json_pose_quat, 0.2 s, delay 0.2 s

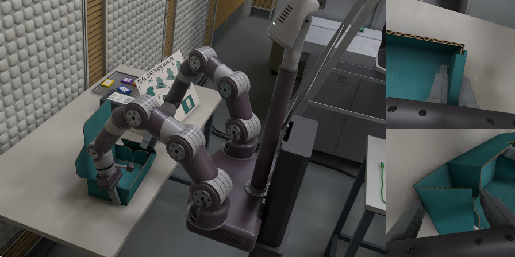R 433 -176 59, 18 67 -72, -5 74 67, 94. L 411 112 20, -32 -3 -95, -7 100 0, 14. Base. Camera -132 1134 1125, 23 -80 -55, -93 -35 11
{"right": {"position": [0.433, -0.176, 0.059], "rotation": [0.096, 0.008, 0.927, 0.362], "gripper": 0.094}, "left": {"position": [0.411, 0.112, 0.020], "rotation": [0.162, 0.036, -0.986, 0.008], "gripper": 0.014}, "base": [0.000, 0.000, 0.000]}

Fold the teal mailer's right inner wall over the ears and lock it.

{"right": {"position": [0.433, -0.167, 0.073], "rotation": [0.096, 0.007, 0.925, 0.369]}, "left": {"position": [0.408, 0.112, 0.013], "rotation": [0.182, 0.033, -0.983, 0.010], "gripper": 0.013}}
